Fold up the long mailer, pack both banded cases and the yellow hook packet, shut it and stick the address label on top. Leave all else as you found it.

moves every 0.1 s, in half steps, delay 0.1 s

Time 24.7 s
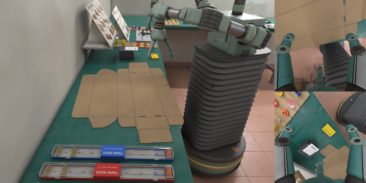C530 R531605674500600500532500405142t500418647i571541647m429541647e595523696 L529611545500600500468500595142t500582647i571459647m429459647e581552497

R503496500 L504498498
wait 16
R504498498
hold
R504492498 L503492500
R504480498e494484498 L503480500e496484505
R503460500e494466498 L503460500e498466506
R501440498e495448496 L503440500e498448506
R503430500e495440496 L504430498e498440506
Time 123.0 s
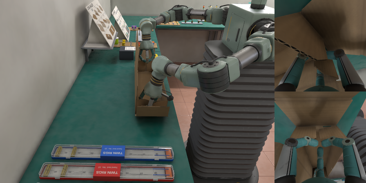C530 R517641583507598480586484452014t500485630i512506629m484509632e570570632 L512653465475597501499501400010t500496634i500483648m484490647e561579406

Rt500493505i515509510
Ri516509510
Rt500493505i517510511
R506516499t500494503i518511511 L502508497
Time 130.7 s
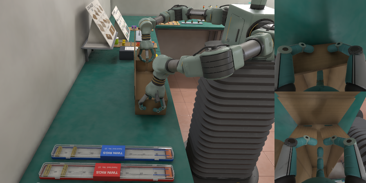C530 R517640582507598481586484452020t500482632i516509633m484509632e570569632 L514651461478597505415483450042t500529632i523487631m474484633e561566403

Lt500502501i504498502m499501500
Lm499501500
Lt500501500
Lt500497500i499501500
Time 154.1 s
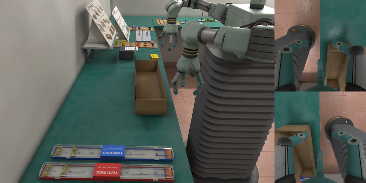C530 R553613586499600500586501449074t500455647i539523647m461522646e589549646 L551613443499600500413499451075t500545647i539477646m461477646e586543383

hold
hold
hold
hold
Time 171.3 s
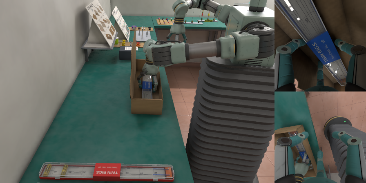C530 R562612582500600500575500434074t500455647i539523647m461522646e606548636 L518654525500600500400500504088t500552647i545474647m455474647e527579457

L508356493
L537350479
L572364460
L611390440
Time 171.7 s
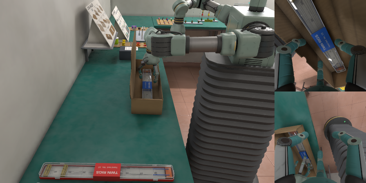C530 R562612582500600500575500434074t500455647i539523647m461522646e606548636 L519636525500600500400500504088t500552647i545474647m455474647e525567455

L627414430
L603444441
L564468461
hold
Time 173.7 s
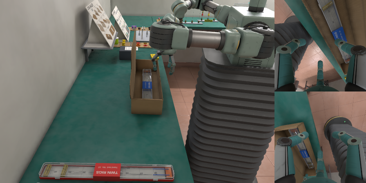C530 R558612577500600500575500434074t500455647i539523647m461522646e602548631 L535620509499600500400500504088t500552647i545474647m455474647e521557441

hold
hold
hold
hold
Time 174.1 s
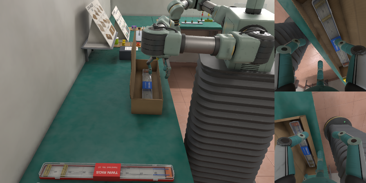C530 R554612570500600501576500435074t500455647i539523647m461522646e598548625 L531620503500600501400500504088t500552647i545474647m455474647e516557435

hold
hold
hold
hold
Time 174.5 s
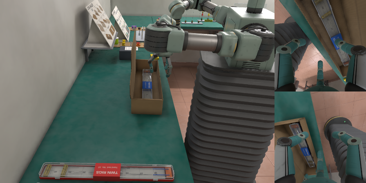C530 R554612572500600500575500434074t500455647i539523647m461522646e598548626 L531620504500600500400500504088t500552647i545474647m455474647e517557435

hold
hold
hold
hold
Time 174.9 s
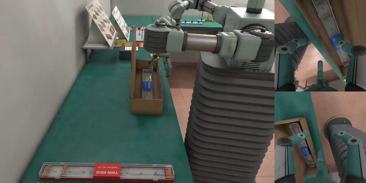C530 R555612572500600500575500434074t500455647i539523647m461522646e598549626 L532620504500600500400500504088t500552647i545474647m455474647e516557436

hold
hold
L499500443500514500500t500505500i505497500m495497500
L497500391500530500500
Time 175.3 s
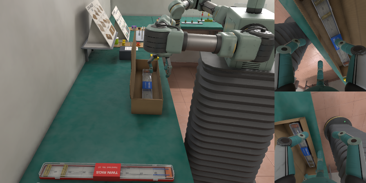C530 R554612571500600500575500434074t500455647i539523647m461522646e598548626 L531620504500600500400500504089t500553647i545474647m455474647e516557435

L494502340500542500500t500505500
L494502317500548500500t500502500
L495504310500550500500
L496504311500550500500
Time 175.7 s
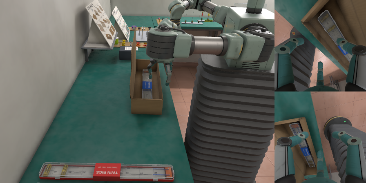C530 R554612572500600500575500434074t500455647i539523647m461522646e598548626 L530620482500600500403500524099t500558647i550471647m450471647e518556416

L495504313500550497500
L494504314499550494500
L494504314499550494500
L490504313501552496500
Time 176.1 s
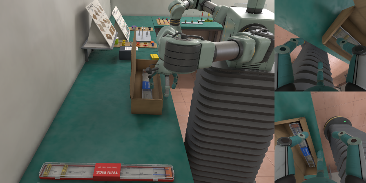C530 R554612572500600500575500434074t500455647i539523647m461522646e598549626 L529621454501600500412501548099t500558647i550471647m450471647e529554387

L478506315500554500500
L462508319499556504500
L436512329501556506500
L413514342499556504500
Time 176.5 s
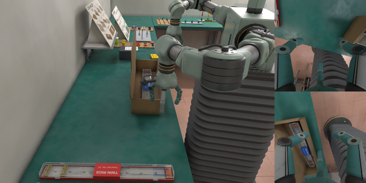C530 R554612571500600500575500434074t500455647i539523647m461522646e598549626 L525622426501600501429500570099t500558647i550471647m450471647e549554364

L392516353499556502500
L380516362499558502500e516500490
L373518367499558502500e488492508
L369516369499558502500e472494519
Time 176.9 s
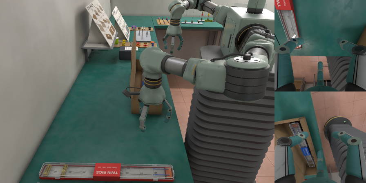C530 R554612571500600500575500434074t500455647i539523647m461522646e598549626 L509625404501600501452500588099t500558647i550471647m450471647e560555356

L368516370498558503500e454492532
L370516371498556503500e441500542
L376516376498554503500
L381514383500550503500
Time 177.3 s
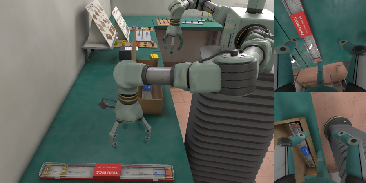C530 R554612571500600500575500434074t500455647i539523647m461522646e598549626 L489628384501600501479500598099t500558647i550471647m450471647e555554359

L407510408500540503500
L441504443500526503500
hold
hold
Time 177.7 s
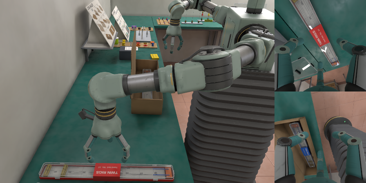C530 R554612571500600500575500434074t500455647i539523647m461522646e598549626 L475630371501600501499499600099t500558647i550471647m450471647e545556367

hold
hold
L502504501
L496534499497502500500
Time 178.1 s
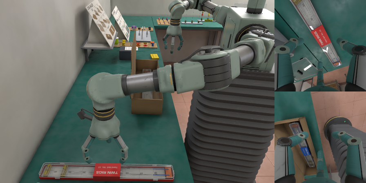C530 R554612571500600500575500434074t500455647i539523647m461522646e598549626 L475630370500600501500499600099t500558647i550471647m450471647e544556368

L491566495
L491588495
L492596497
L498586499
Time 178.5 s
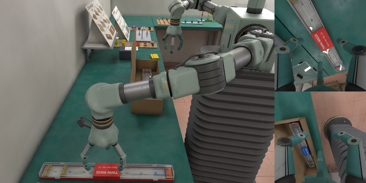C530 R554612571500600500575500434074t500455647i539523647m461522646e598549626 L473640369500600500501500600099t500558647i550471647m450471647e542560370

L501574498
L503560500
L504552501
L504536501
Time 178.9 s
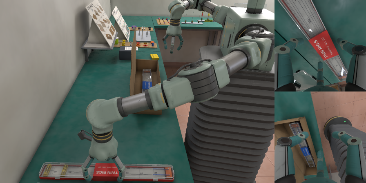C530 R554612571500600500575500434074t500455647i539523647m461522646e598549626 L473652369500600500501500600099t500558647i550471647m450471647e539568373

hold
hold
hold
hold
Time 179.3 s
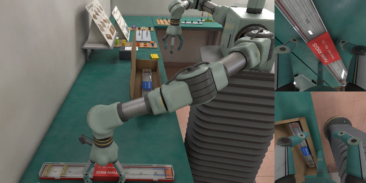C530 R554612571500600500575500434074t500455647i539523647m461522646e598549626 L473655369500600500501500600099t500558647i550471647m450471647e539570374

hold
hold
L503496502
L502494504
hold
hold
L503496502
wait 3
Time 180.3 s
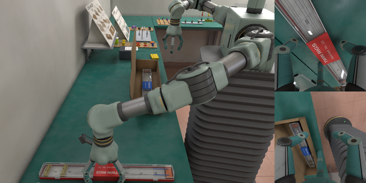C530 R554612571500600500575500434074t500455647i539523647m461522646e598549626 L473655369500600500501500600099t500558647i550471647m450471647e539570374

Lt500491500i493504500m507504500
Lt500487500i490506500m510506500
Li490506500m510506500
Lt500496500i496502500m504502500
Lt500501500
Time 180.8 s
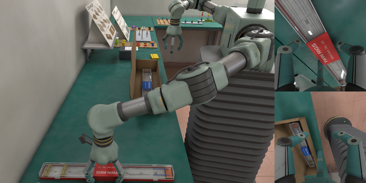C530 R554612571500600500575500434074t500455647i539523647m461522646e598549626 L473655369500600500501500600080t500548647i541476647m459476647e539570374

Lt500491498i489507498m511507498
Lt500480496i477514494m523514494
Lt500473493i469518489m531518489
Lt500478495i480515493m520515493
Lt500483497i495512498m505512498
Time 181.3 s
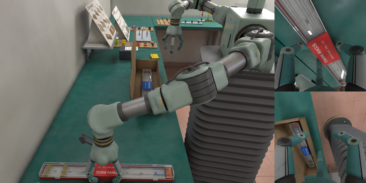C530 R554612571500600500575500434074t500455647i539523647m461522646e598549626 L473655369500600500501500600063t500547646i528478645m472478645e539570374

Lt500486498i499508500m501508500
Lt500489498i502506500m498506500
Lt500491499i503505500m497505500
Li504505500m497505500
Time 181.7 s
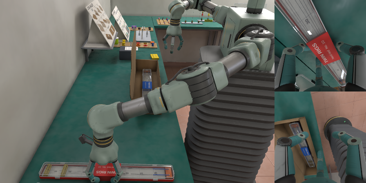C530 R554612571500600500575500434074t500455647i539523647m461522646e598549626 L473655369500600500501500600061t500547646i526478645m474478645e539570374

Lt500492499m497505500
L504478501i503504500
L506446502
L528418500
L567408499500496500500
L611414496500492500500
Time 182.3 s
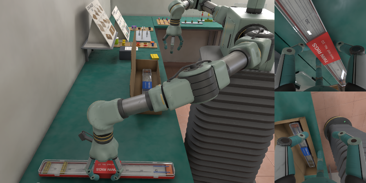C530 R554612571500600500575500434074t500455647i539523647m461522646e598549626 L473650370500600500501500600062t500547646i527478645m473478645e540567372

L643428493500490500500
L661438497500488500500i502504500m498504500
L668444503500486500500
L660448530501478498500
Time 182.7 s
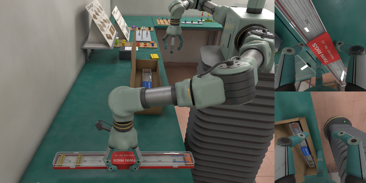C530 R554612571500600500575500434074t500455647i539523647m461522646e598549626 L491639368500600499497501600062t500547646i527478645m473478645e558559357

L640448568501466498500
L611452608501452498500
L583456640500442500500
L561462658500436500500
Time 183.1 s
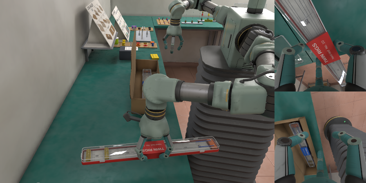C530 R554612571500600501575500434074t500455647i539523647m461522646e598549626 L513631376500600499482500598062t500547646i527478645m473478645e577561348

L547470667500434500500e432474531
L536478671501434498500i501503500m498503500
L529486673501434498500
L522490675501434498500
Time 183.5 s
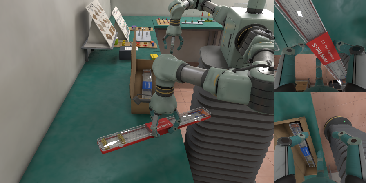C530 R554612571500600500575500434074t500455647i539523647m461522646e598549626 L521627400499600499451501587062t500547646i527478645m473478645e570558351

L519496676501436498500
L515496678502436501500
L512498678502438501500t500493499m499503500
L509498678502442501500e370506639
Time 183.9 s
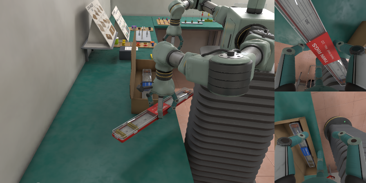C530 R554612571500600500575500434074t500455647i539523647m461522646e598549626 L523626426500600498426501567063t500547646i527477645m473477645e550555363

L507498679502444501500e378510651
L502498678502448501500e391514661
L502498678502448501500e404518669
L501500676502452501500
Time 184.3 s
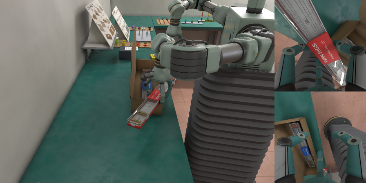C530 R554612571500600500575500434074t500455647i539523647m461522646e598548626 L523626453500600498409501542063t500547646i527477645m473477645e531556385

L501498676502456501500
L499498675502464501500
L499498675502472501500
L499498675503478500500
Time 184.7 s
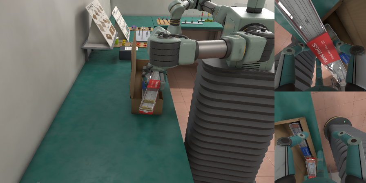C530 R554612572500600500575500434074t500455647i539523647m461522646e598548626 L523627479500600498402500520063t500547646i527477645m473477645e519559411

L496496676502482501500t500494500i501503500m500502500
L496496676502486501500
L496498676502488501500
L499498647502490501500t500491499i498505499m502504499
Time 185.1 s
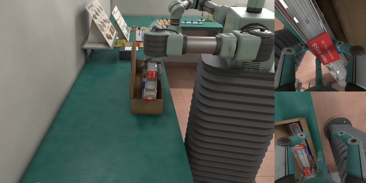C530 R554612572500600500575500434074t500455647i539523647m461522646e598548626 L522627506500600498400501509063t500547647i527477645m473477645e516561437

L501498595
L501496547
Lt500492499i499504500m501504500
Lm500504500
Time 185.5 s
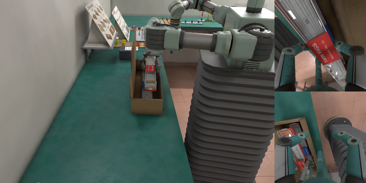C530 R554612572500600500575500434074t500455647i539523647m461522646e598548626 L521627525500600498400500505062t500547647i527477644m474477644e519561455

hold
hold
L491522495503498500500
L482550494504498501500
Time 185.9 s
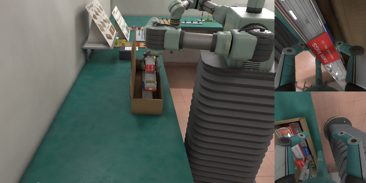C530 R554612571500600500575500434074t500455647i539523647m461522646e598548626 L521627525500600499400500505062t500547647i527477645m474477645e519561456

L482574491
L488582493
L497580495
L500574497
